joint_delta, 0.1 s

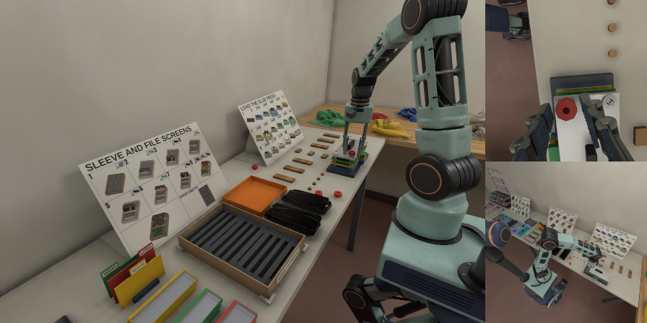R joints 33 15 -20 112 7 54 -157, 301 -328 934, 0 0 -100, 98 19 0, 38. Torso joints 280. Base. Camera 81 680 1360, 55 -71 -44, -80 -59 -5

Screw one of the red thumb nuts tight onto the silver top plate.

R508499509500497500448482 B500500500
